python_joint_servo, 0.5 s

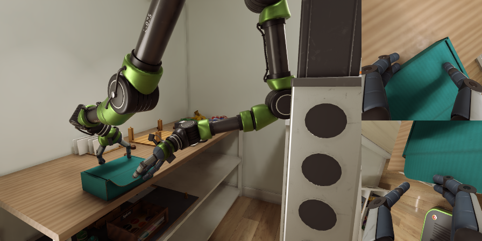R joints -25 -17 95 79 -50 47, 412 59 82, 55 49 -68, 30 -87 -38, 48, tips 0 -34 146, 12 31 145, -12 32 147. L joints -10 30 51 50 -92 50, 616 -5 82, 18 -32 -93, -64 -76 14, 90, tips 0 54 145, 12 -53 147, -12 -53 147. Torso joints 701. Base. Camera -124 592 407, 55 -82 -18, -83 -55 -3
right.servo_j([-0.444, -0.296, 1.663, 1.380, -0.865, 0.823])
right.gripper.move(0.048)
right.move_thumb(0.000, -0.034, 0.146)
right.move_index(0.012, 0.031, 0.145)
right.move_middle(-0.012, 0.032, 0.147)
left.servo_j([-0.182, 0.516, 0.886, 0.881, -1.600, 0.875])
left.gripper.move(0.090)
left.move_thumb(0.000, 0.054, 0.145)
left.move_index(0.012, -0.053, 0.147)
left.move_middle(-0.012, -0.053, 0.147)
torso.move(0.701)
base.move(0.000, 0.000, 0.000)

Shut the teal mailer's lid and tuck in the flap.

right.servo_j([-0.488, -0.305, 1.537, 1.621, -0.766, 0.346])
right.gripper.move(0.052)
right.move_index(0.012, 0.037, 0.148)
right.move_middle(-0.012, 0.034, 0.147)
left.servo_j([-0.179, 0.524, 0.872, 0.888, -1.602, 0.871])
left.gripper.move(0.089)
left.move_thumb(0.000, 0.053, 0.146)
left.move_index(0.012, -0.052, 0.146)
left.move_middle(-0.012, -0.052, 0.147)
